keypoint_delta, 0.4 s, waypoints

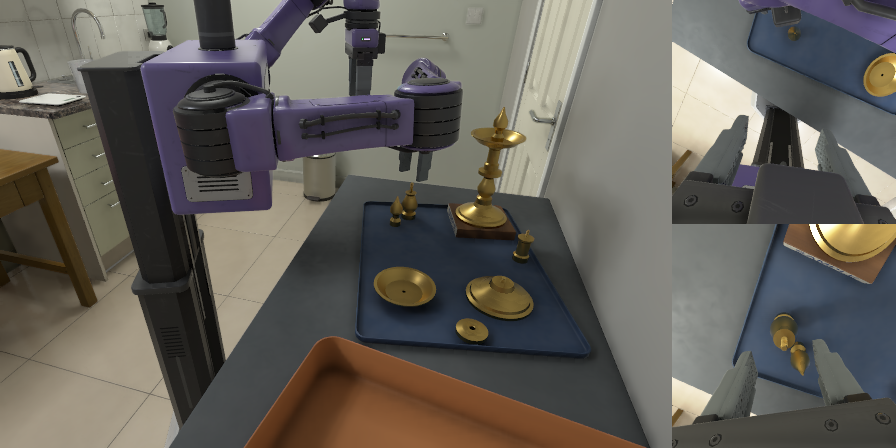R 191 370 896, 0 100 -1, 46 0 -89, 58. L 49 179 847, 0 100 0, 13 0 -99, 72. Base. Camera 1351, 0 50 87, 100 -1 0

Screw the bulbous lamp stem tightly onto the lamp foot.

R501586498500500503499501502 L500500500 B500500500
